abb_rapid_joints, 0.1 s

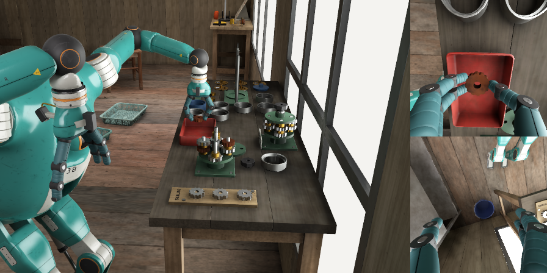R joints 121 98 -64 120 118 -104 -35, 387 -299 247, 1 1 -100, 0 100 1, 126, tips 0 -75 146, 12 74 147, -12 74 147. L joints 128 128 -112 117 -84 80 27, 334 517 66, -1 1 -100, 97 25 0, 34, tips 0 25 145, 12 -27 146, -12 -26 146. Torso joints 387. Base. Camera 841 -865 633, -30 86 -41, 94 33 1
T_ROB_R: MoveAbsJ [121.5,98.1,-64.2,120.4,118.4,-103.9,-34.9], vmax, fine, tool0;
T_ROB_R: g_MoveTo 126.1;
T_ROB_R: Set_thumb [0.0,-74.9,145.6];
T_ROB_R: Set_index [11.5,73.6,146.7];
T_ROB_R: Set_middle [-11.5,73.6,146.7];
T_ROB_L: MoveAbsJ [128.4,128.0,-112.5,116.6,-83.8,80.2,27.2], vmax, fine, tool0;
T_ROB_L: g_MoveTo 34.4;
T_ROB_L: Set_thumb [0.0,24.8,144.5];
T_ROB_L: Set_index [11.5,-26.9,146.4];
T_ROB_L: Set_middle [-11.5,-26.4,146.1];
Set_torso [387.4];
Set_base [0.0,0.0,0.0];

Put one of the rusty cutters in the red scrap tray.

T_ROB_L: MoveAbsJ [128.1,127.9,-112.8,116.6,-84.0,79.5,27.2], vmax, fine, tool0;
T_ROB_L: g_MoveTo 19.5;
T_ROB_L: Set_thumb [0.0,7.9,138.5];
T_ROB_L: Set_index [11.5,-10.6,141.5];
T_ROB_L: Set_middle [-11.5,-11.2,142.1];
Set_base [0.0,-0.1,0.0];
